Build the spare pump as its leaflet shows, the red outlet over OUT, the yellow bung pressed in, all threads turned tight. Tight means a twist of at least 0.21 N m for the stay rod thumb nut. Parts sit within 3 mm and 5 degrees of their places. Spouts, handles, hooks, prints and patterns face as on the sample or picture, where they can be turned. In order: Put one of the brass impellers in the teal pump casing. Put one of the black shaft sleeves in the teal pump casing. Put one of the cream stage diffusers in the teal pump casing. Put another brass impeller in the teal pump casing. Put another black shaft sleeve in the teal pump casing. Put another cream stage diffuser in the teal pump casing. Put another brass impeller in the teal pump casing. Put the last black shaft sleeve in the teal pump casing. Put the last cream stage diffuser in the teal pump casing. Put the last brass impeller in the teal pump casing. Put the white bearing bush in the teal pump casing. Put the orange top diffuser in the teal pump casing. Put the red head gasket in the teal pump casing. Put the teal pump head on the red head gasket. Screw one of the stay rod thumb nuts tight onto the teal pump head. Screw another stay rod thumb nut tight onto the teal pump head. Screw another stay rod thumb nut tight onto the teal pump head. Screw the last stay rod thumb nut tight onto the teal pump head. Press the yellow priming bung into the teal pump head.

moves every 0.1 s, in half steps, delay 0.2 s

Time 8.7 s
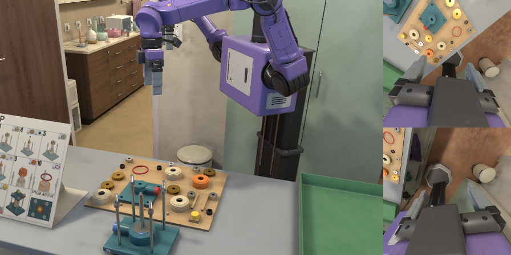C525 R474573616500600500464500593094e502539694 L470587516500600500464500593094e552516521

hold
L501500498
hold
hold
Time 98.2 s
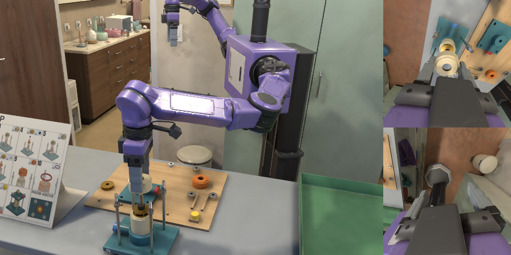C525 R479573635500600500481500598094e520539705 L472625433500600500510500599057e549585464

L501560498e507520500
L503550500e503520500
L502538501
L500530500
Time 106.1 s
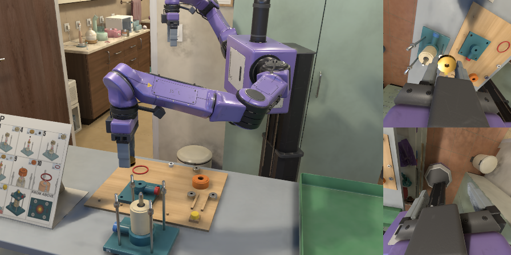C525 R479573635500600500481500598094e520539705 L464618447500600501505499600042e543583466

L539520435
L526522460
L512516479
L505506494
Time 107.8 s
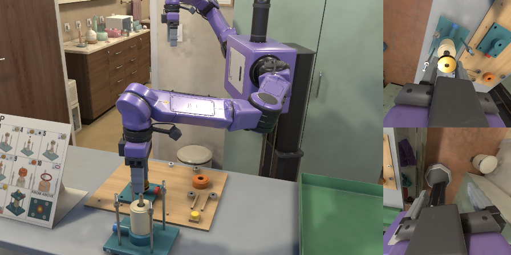C525 R479573635500600500481500598094e520539705 L472626434500600500503500600042e549586464

L502518501
L502520501
L502524501
L502528501
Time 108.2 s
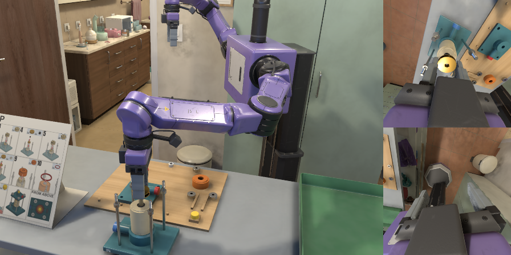C525 R479573635500600500481500598094e520539705 L472630434500600500503500600042e550587464

L500528500
L500524500
L499520502
L500514503
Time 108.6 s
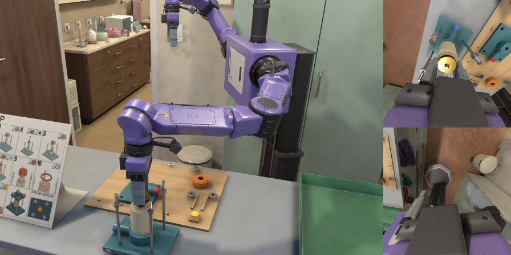C525 R479573635500600500481500598094e520539705 L472635433500600500503500600042e550588464

L502508501
hold
hold
hold
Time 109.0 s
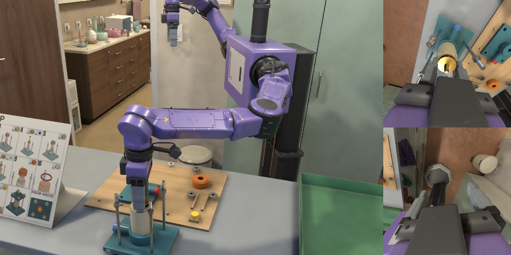C525 R479573635500600500481500598094e520539705 L472637433500600500503500600042e550588464

L500500500500500500511
hold
hold
hold
L500482500
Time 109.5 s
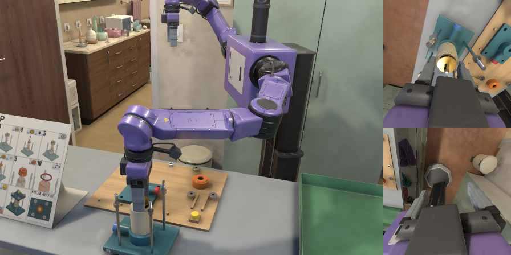C525 R479573635500600500481500598094e520539705 L472638433500600500503500600053e550589464

L500452500
L501420508e497484500
L504400525
L507410552
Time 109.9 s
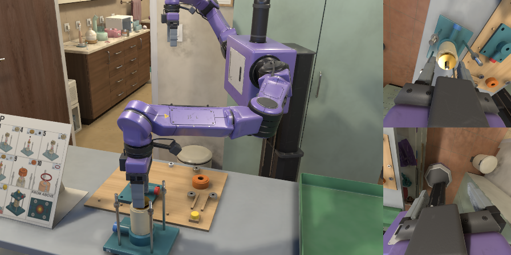C525 R479573634500600501481499598094e520539705 L472631434500600500503500600053e550587464

L513444585
L518480612
L521504626
L521516628e532504493
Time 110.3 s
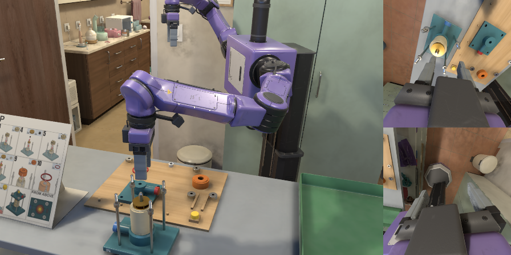C525 R479573635500600500481500598094e520539705 L474619447500600499503501600053e554583462

L518524629
L518534626
L517542623
L517550623
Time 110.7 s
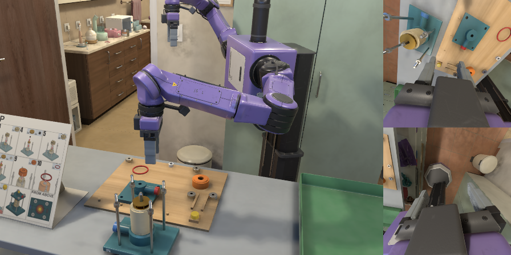C525 R479573635500600500481500598094e520539705 L477622469500600499503501600053e559584461

L518554622e493518503
L518554622
L517554620
L517552620
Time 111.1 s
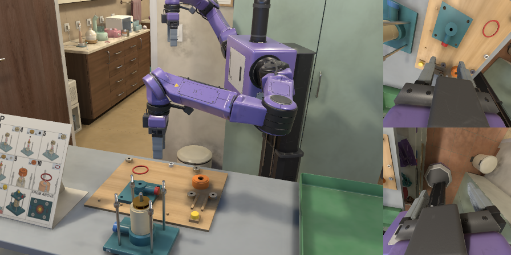C525 R479573635500600500481500598094e520539705 L480631490500600499503501600053e558586461

L517552620e465528512
L518550619
L518552619
L515556612
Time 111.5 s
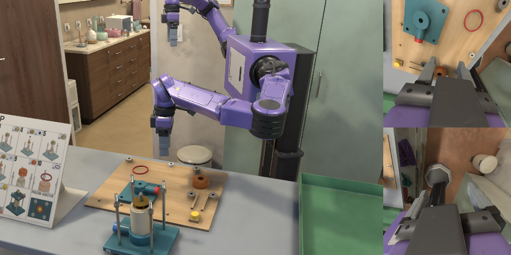C525 R479573635500600500481500598094e520539705 L483640512500600500503500600053e551590464

L514566601e453544528
L511572574
L507576542
L504562515
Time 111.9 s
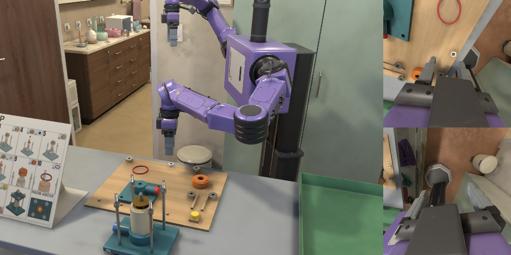C525 R479573635500600500481500598094e520539705 L485652530501600500503500600053e542597469

hold
L500512500
hold
hold
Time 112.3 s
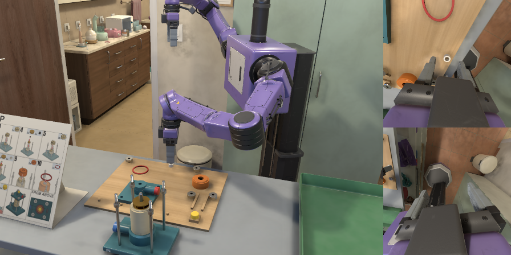C525 R479573635500600500481500598094e520539705 L486660532500600500503500600053e542600470

L500516500500500500476
L500530500
L500540500
L500536500e505520504
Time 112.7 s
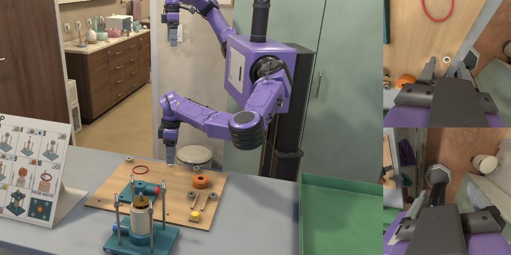C525 R479573635500600500481500598094e520539705 L485662532500600500503500600029e542601470

L500522500
L500510500
hold
hold
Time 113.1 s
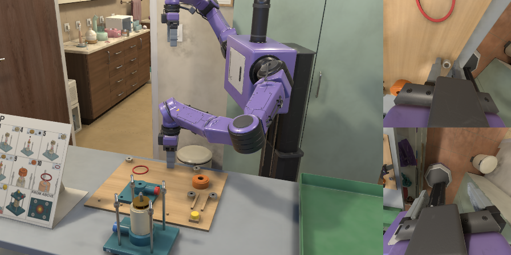C525 R479573635500600500481500598094e520539705 L485667532500600500503500600029e542604471

L500500500500500500483
hold
hold
hold
L500494500
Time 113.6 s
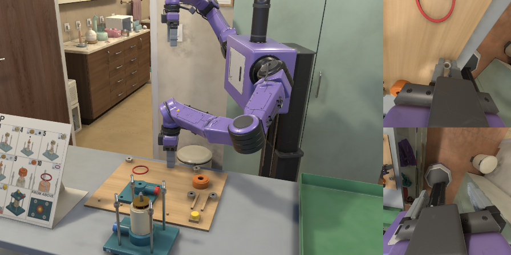C525 R479573635500600500481500598094e520539705 L485667532500600500503500600017e542604471

L500466500500500500493
L501432496500500500504
L498404479e508456481
L495396455500500500500e521454478
L490408424e537454472
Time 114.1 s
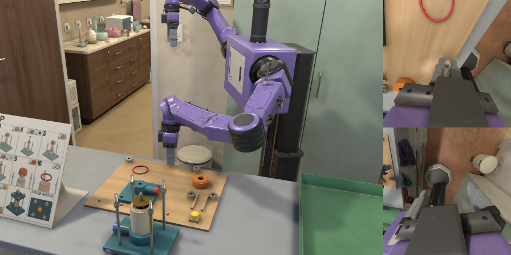C525 R479573635500600500481500598094e520539705 L485660531500600500503500600017e542599469

L486424399e551460470
L482436384
L483440380
L483442380
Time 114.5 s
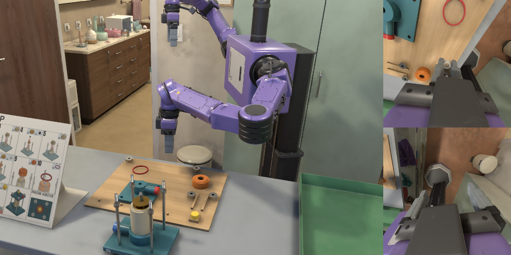C525 R479573635500600500481500598094e520539705 L484644518500600500503500600017e550592464

L483442380
L483442380
L483442380e521488495
L483444380
